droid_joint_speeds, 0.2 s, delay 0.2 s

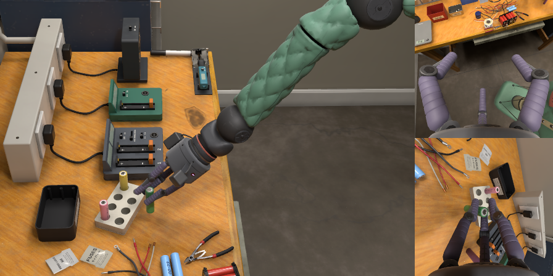R joints 53 20 52 58 -30 -15 97, 509 -695 101, 63 -43 -65, 53 -37 76, 21. L joints 0 -8 41 121 97 26 50, 437 27 290, 45 -67 -59, -64 -70 31, 102. Torso joints 297. Camera 1062 -93 964, -59 -47 -65, -65 76 4

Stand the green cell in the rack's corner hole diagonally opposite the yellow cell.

[-0.02, 0.40, -0.41, -0.09, -0.28, 0.08, 0.30, 0.82, 0.01, 0.00, 0.00, 0.01, 0.00, 0.00, 0.00, 0.00, 0.000]
